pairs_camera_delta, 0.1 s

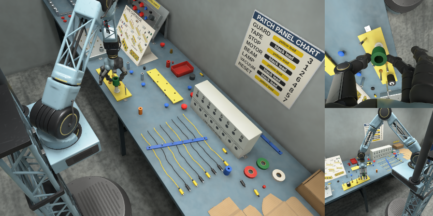R -300 -189 1578, -6 65 76, -98 9 -15, 37, tips 0 -32 175, 30 95 176, 0 29 178, -30 94 177. Base. Camera 1228, 6 -65 -76

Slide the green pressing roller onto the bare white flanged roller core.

position x=-1 y=+9 z=+12 grip=-15 thumb thumb_x=+0 thumb_y=+9 thumb_z=-3 index index_x=+0 index_y=+0 index_z=+0 middle middle_x=+0 middle_y=-16 middle_z=-5 ring ring_x=+0 ring_y=+0 ring_z=+0 | base forward=+0 left=+0 turn_left=+0.0
